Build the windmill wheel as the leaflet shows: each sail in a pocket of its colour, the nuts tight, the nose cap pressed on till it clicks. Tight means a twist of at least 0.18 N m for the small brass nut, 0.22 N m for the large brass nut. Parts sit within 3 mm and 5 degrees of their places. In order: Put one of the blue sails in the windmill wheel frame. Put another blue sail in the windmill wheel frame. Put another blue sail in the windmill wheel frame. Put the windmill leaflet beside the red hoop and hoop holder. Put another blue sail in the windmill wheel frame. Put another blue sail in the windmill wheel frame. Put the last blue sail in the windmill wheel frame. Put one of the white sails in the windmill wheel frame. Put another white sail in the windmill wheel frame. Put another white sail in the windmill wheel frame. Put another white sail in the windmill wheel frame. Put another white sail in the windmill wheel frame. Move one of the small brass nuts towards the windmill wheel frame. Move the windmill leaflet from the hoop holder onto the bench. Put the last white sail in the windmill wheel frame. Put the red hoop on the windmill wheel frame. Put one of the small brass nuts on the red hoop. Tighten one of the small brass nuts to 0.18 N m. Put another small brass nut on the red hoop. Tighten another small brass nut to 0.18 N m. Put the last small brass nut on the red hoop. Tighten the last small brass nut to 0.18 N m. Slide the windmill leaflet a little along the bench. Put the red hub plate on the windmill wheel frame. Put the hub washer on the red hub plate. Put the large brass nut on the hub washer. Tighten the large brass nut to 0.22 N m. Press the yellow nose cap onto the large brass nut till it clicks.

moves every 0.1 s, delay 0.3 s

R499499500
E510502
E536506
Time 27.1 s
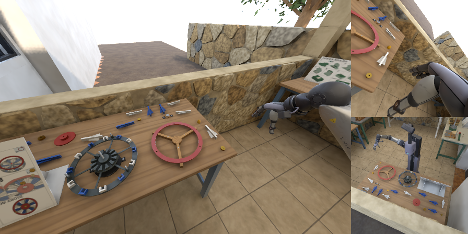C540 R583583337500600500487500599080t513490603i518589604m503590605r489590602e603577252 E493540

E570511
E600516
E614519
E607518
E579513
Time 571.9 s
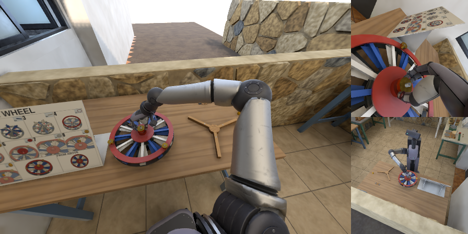C546 R454611336502600500403502525026t511519604i520558605m505558605r492534549e543543310 E474546

R500498499500558500500
R500498500501563500500e424470443
R500498500502566500500r499501499
R500498499502564499500
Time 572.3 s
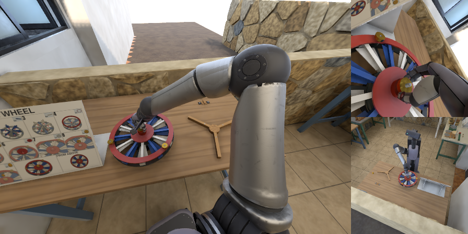C546 R454611336501600498435502576026t511519604i520558605m505558605r492535548e523522292 E474546

R499498499501546499500
R499499499501526499500
R499499499500510500500
Rt507528490m499488496
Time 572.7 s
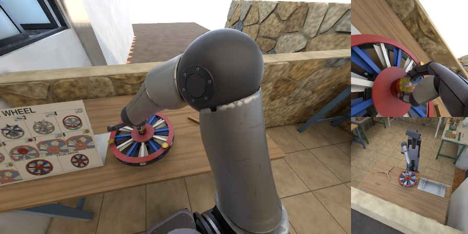C546 R455611336500600499499501600026t511519604i520558605m505558605r491536547e504519280 E474546

hold
hold
R499499499500507500500t508531488i497483495m500487495
R499499500500515500500t508532487i497483494e492505501
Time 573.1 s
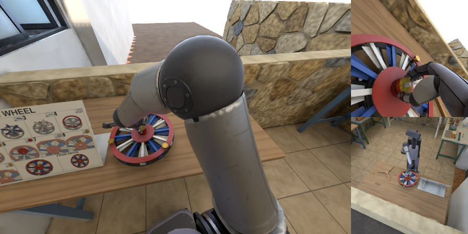C546 R455611336500600499507501600026t511519604i520558605m504557605r491536547e502519279 E474546

R499499500500521500500
R498499500500523500500
R498499500500523500500
R498499500500523500500e490509506
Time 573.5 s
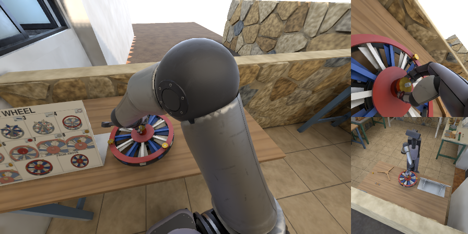C546 R455611336499600499519501598026t512519604i519558605m504557605r491536547e500520279 E474546

R499499500500523500500e493510511
R499499500500524500500
R499498500500524499500
R499498500500524499500e489511507
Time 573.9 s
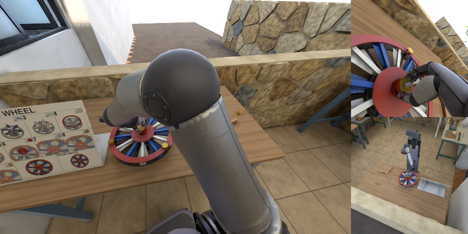C546 R455611336499600499543501590025t511519604i519558605m504557605r491536547e497523281 E474546

R499499500500523500500e492512511
R499499500500522500500t511533487m500486495e496512514
R499499500500516500500
R499499500500510500500
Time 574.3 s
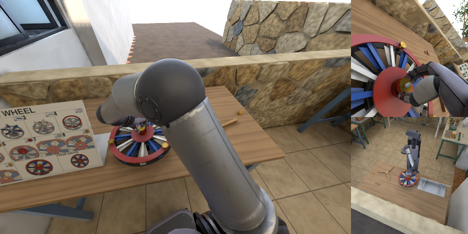C546 R455611336500600499565501576025t509519604i519558605m504558605r491536547e493527283 E474546

hold
hold
Rt513533486m500486494
hold
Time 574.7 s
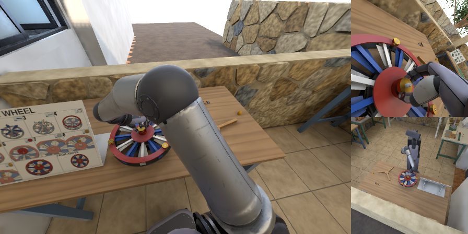C546 R455611336500600500575501566025t509520604i519558605m504558605r491536547e493529286 E474546

R500498500500504500500
R500498500500510500500
R500499500500516500500
R500499501500520500500t514533486i498483494
R500499501500521500500
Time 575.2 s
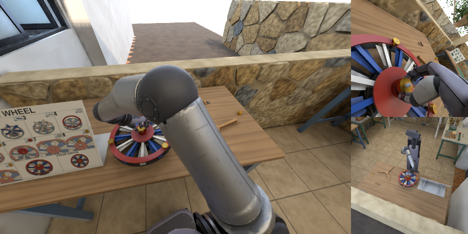C546 R455611336499600500576501565025t509520604i519558605m504558605r491536547e492529286 E474546

R500498501500522500500e493513508
R500498501500522500500
R500499501500522500500
R500499501500522500500t516533486i497482494
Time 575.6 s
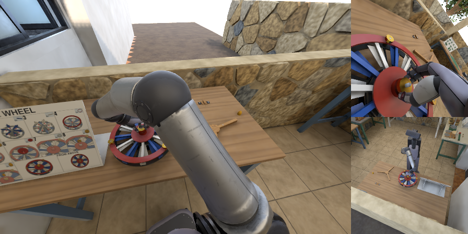C546 R455611336499600500586501550025t509520604i520558605m504557605r491536547e490532287 E474546

R500499501500522500500
R500499501500518500500
R500499501500512500500
Rt517533485
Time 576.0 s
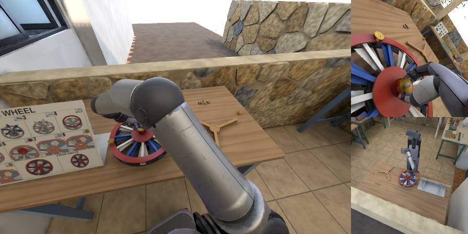C546 R455611336499600500597501526025t508520604i520558605m504557605r491536547e487537289 E474546

hold
hold
Rt510518496i498491498m500493498
R500499501500502500500t500499500i500499500m500499500
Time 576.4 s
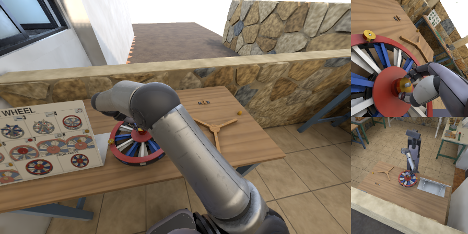C546 R455611336499600499599501515025t508520604i520558605m504557605r491536547e487538290 E474546

Rt500498500i500501500m500501500
R500497501t501497500i500503500m500502500
R501488500t502497500i500504500m500503500
R503477500t503493500i500508500m500508500r500499502
R510464502t504491500i500507500m501510500r500499504e514483496
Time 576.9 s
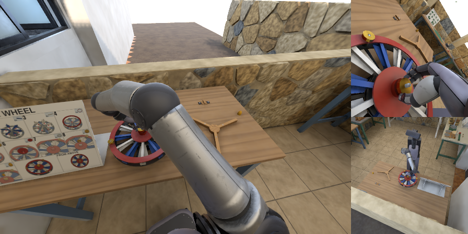C546 R455611336499600500599501513029t507517604i520559605m504559605r491536547e486538290 E474546

R519457505500499500500t503494500m501506500r500500505e521477496
R535458509500498500500t502498500r501499505e531471496
R549463513500497500500t501501500r501499504e538468495
R560473515500496500500r500499504e544469495
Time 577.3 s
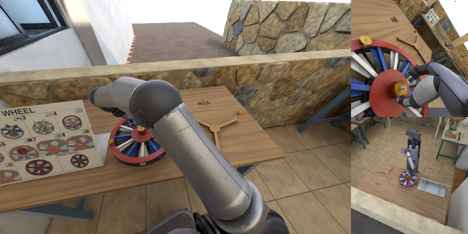C546 R457603337499600500599501513045t510509604i520567605m505568606r491535549e490534289 E474546

R566481515500496500500e546472495
R569489513500496500500e548476495
R570494511500496500500e548479494
R571497508500496499500e549482492
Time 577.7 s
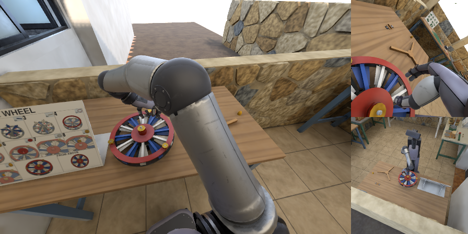C546 R472592341499600500599501516046t512509604i520568605m505569606r492534555e503524288 E474546

R571499505500496499500t501500500e548485490
R571499503500496499500e549488488
R571499501500496500500e549490486
R571499499500496500500e548492484
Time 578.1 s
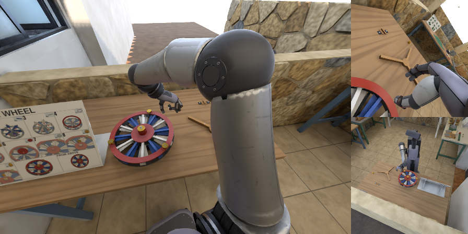C546 R495590345499600500598501521046t512510604i520568605m505569606r491534556e519517285 E474546

R570499500500496500500e547495484
R567500509500496499500e542501491
R564500521500496499500e536506500
R561500532500497499500i500501500e530511509
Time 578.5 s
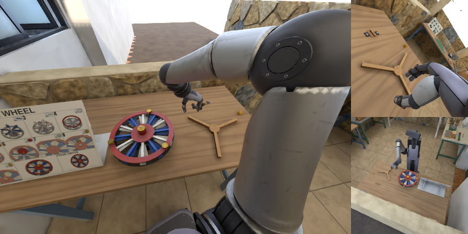C546 R519590346499600499597502526046t513509604i520568605m505569606r491534556e535514281 E474546

R559500539501497499500e526514514
R558500540501497499500e524517517
R558501540501496499500e523519518
R559502539500496499500e522521519
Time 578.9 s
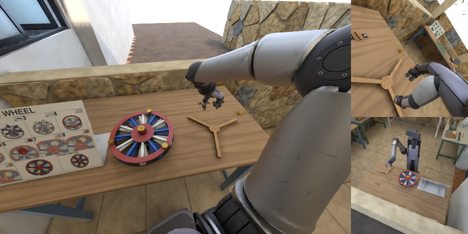C546 R540590354499600499595502530046t513509604i520568605m505569606r491534556e547517282 E474546

R560504538500496499500e521524521
R561507536501496500500e521527521
R560511535501496500500e520530522
R560517532501496500500e520533523
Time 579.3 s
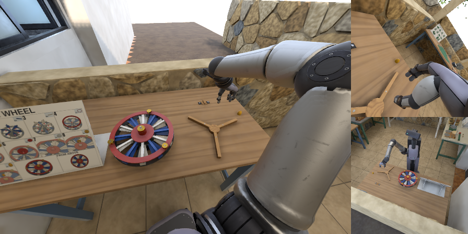C546 R557590365499600499594501533046t513509604i520569605m505569606r491534556e552522287 E474546

R559523530501496499500e518536524
R555532527501497499500e516540524
R550540523501497499500
R540549518
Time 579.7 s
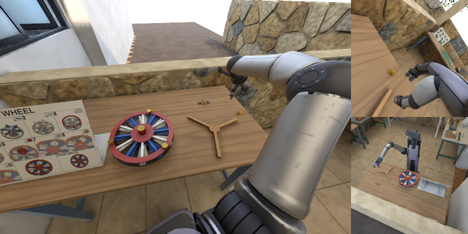C546 R579595378498600499592502538046t513509604i520569605m505569606r491534556e561534296 E474546

R530553514
R519552509501499500500
R510546505
R504531501
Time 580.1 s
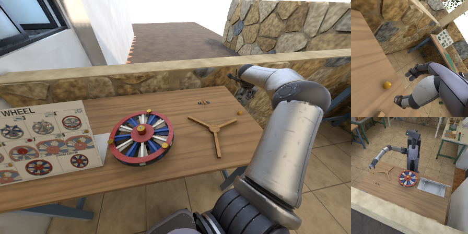C546 R596608386499600499591501541046t513509604i520569605m505569606r491534556e564548303 E474546

hold
hold
hold
hold
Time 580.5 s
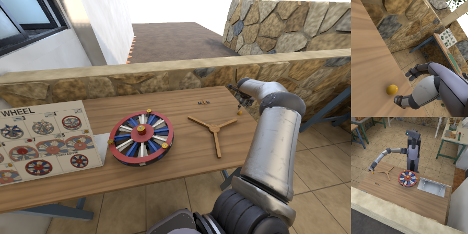C546 R599623388499600499591501542046t513509604i520569605m505569606r491534556e564555307 E474546

R499511499t500506500i500495500m500495500
R499522499501500499500
R499529499i500495500m500495500
R499527499t500504500i500495500m500495500
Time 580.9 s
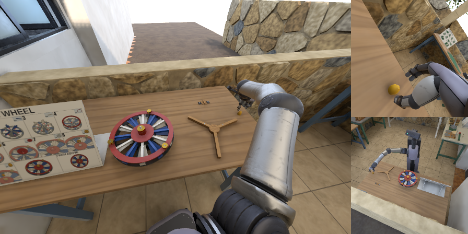C546 R599624388499600500591501542045t513510604i520568605m505568606r491534556e564555307 E474546

R499518499t500503500i500495500m500495500
Rt500503500i500495500m500495500
Rt500504500i500495500m500494500
Ri500495500m500494500
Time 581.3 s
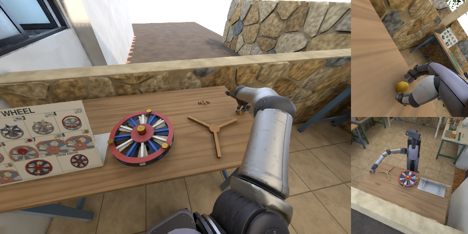C546 R599632388500600500591500542033t513516604i520562605m505562606r491534556e563558308 E474546

Rt500504500i500495500m500494500
Rt500504500i500495500m500494500
Rt500504500i500495500m500494500
Rt500499500i500494500m500500499
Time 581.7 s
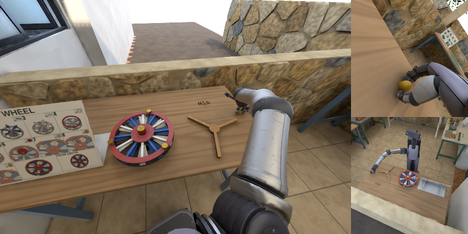C546 R599634388500600500591500542022t513520604i520555605m505554606r491534556e563559309 E474546

Rt500504499i499498499m500497498
Rt501514497i498495498m500493497r500500498
Rt501519495i498494497m500491497
R499496499r500500497
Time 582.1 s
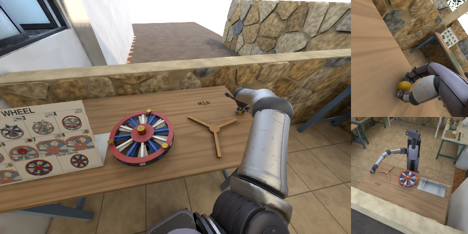C546 R599634388500600500591500542019t513519605i521551606m505552605r491534556e563559309 E474546

R499488499i499493497e504496496
R498475499500499500500i499493498m499491496r500500498e506489493
R495461498500498500500r500500498e507481489
R491449498500495500500
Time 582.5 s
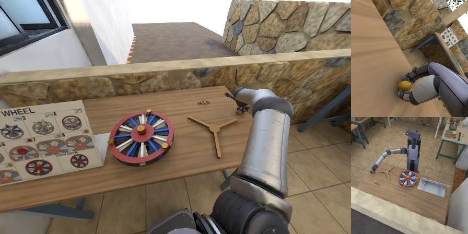C546 R599633388500600500591500542017t513522604i520551605m506551606r491534553e563559309 E474546

R482442498500491500500r500500498
R472441497500486500500
R462447497500482500500r500501498
R455457496499479500500
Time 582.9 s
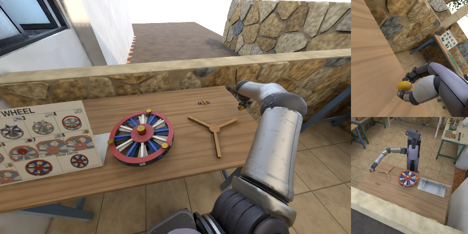C546 R597619387500600500589500546016t513522604i520551605m505551605r491534551e565551304 E474546

R452468496499477499500e503477480
R451477496500475500500r500501498
R450484495500475500500
R451489495500475500500
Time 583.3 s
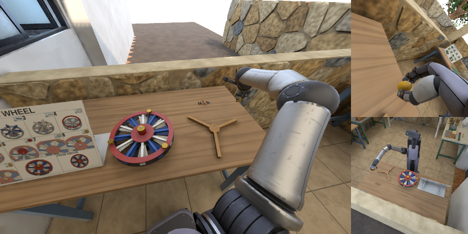C546 R586605387500600500579500562016t513522604i520551605m505551605r491535549e565542299 E474546

R450493494500476500500
R450496494500476500500
R450497493500476500500e504497493
R451498492500475500500
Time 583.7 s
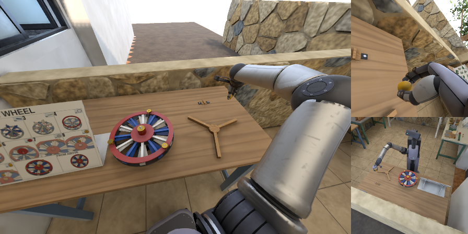C546 R568599385501600500555500583016t513522604i520551605m505551605r491536547e566536293 E474546

R451499491500475500500
R452499490500475500500
R451499489500476501500
R451499487500476501500e505504499
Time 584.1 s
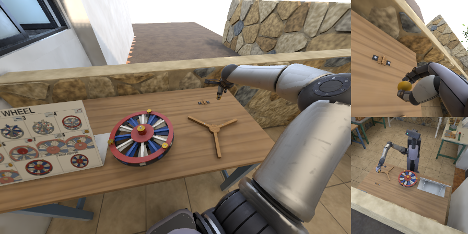C546 R552599383501600500530499595016t513522604i520551605m505551605r491536547e567534291 E474546

R451499486500476501500e505505500
R452499485500475500500e505506502
R452499484500475500500t501518495i499492498r500501500e503505503
R452500483500475500500e501505504
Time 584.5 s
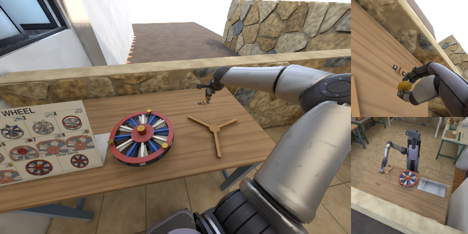C546 R538599380501600500506499600016t513522604i520551605m505551605r491536547e567534290 E474546

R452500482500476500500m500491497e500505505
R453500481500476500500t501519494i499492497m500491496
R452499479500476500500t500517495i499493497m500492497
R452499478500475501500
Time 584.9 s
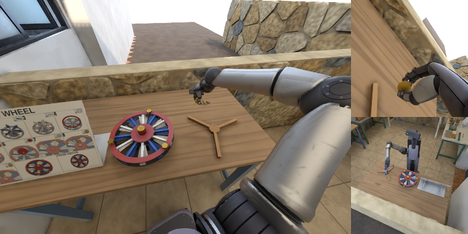C546 R522599375501600501478499598016t513522604i520551606m505551605r491536547e568535291 E474546

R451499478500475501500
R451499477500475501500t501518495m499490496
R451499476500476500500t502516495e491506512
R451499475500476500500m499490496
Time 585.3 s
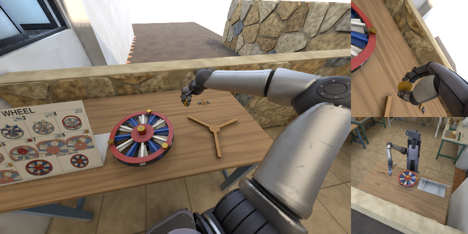C546 R507599368501600501452499588015t512522604i521550605m506551606r491537547e567537293 E474546

R451499474500476500500t502517495
R452500474500475500500t502519494i498493498m500489495
R452500472500475501500t502521493i498491497m500488494
R453500471500475501500t502522492m500487494
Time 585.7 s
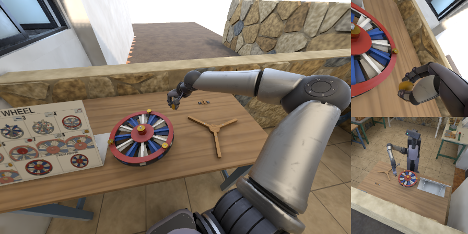C546 R491599360501600501430500571015t512523604i521550605m505551606r491537547e564538297 E474546

R454499469500476501500
R455499469500476500500
R457499468500476500500t502520493i498492497m499488494
R458500469500477500500t503522493i498491497m498487494e479509515
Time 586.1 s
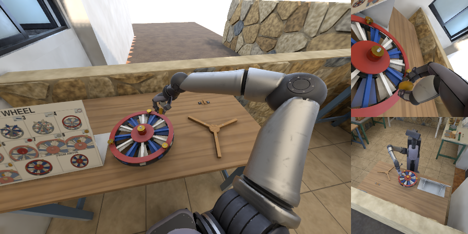C546 R475599352500600501413499549015t512523604i520550605m506551606r491537547e558539301 E474546

R463503471500479501500t502520493i498492497m498488494e481510514
R469508475500482501500t502515495i498494498m499490495
R478510482500487501500m500490496
R487507489
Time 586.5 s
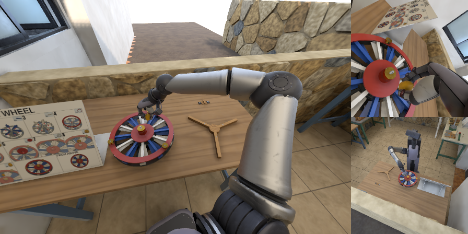C546 R461599341500600501403500523015t513523604i521550605m505551606r491537547e551540306 E474546

R494503495i499494498m500491496
hold
hold
hold
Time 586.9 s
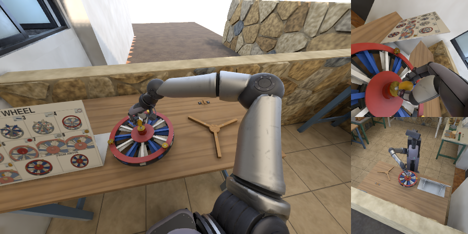C546 R454601336499600501400499510015t513523604i520550605m504551606r491537547e546543309 E474546

R500502498499500500500t501522492i498490496m500488494
R501505498t502525491i498489496m500487493
R501507498
R501508498499500499500m499486493
R500508498
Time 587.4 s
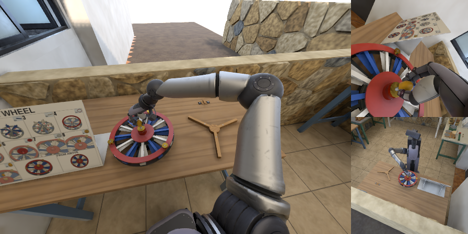C546 R454602336499600501400499509015t513523604i520550605m506551606r491537547e546543309 E474546

R500507498
R499505499i498490496
Rt502527489i498489496
Rt502530487i498488495m499484492
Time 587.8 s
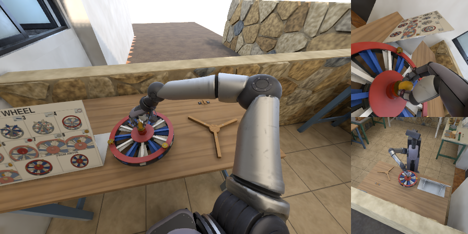C546 R455605335499600500400499509014t513523604i520550605m506551605r491537547e546544310 E474546

Rt503533485i498486494m499483491
Rt503534484i497486494m498482491
hold
R500500500
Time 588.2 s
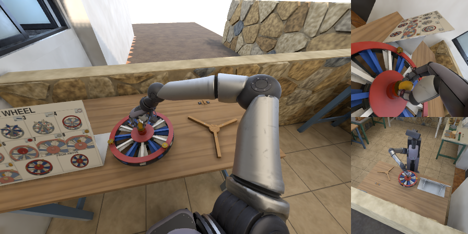C546 R454605336499600500400499509014t513523604i521549605m506551605r491537547e545544310 E474546

R500496500
R500494500
hold
R499495499t501526489i499488495m503486493
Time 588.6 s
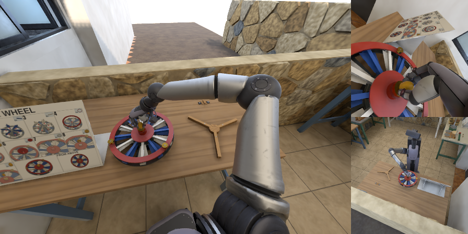C546 R455605335499600500400500509013t513524604i519550605m502550605r491537547e546544310 E474546

Rt500523491i499489496m503487494
hold
Ri498490496
hold
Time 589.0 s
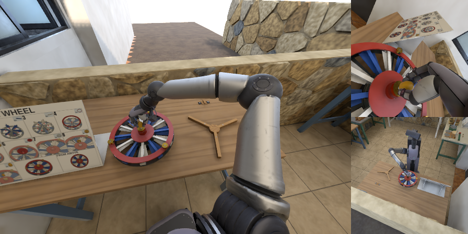C546 R455603335500600500400500509014t513524604i520550605m505551606r491537547e546543309 E474546

R499500499501500501500
R499500498502500501500
R499500498503500502500t503524491m498484492
R499500498503500502500
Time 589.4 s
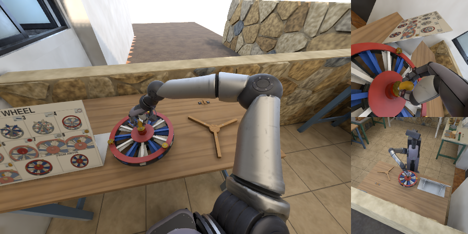C546 R455603335500600500400500509014t511524604i520549605m506552606r491537547e546543309 E474546

R499500499503500502500
R499500499503500502500
R499500499504500503500
hold
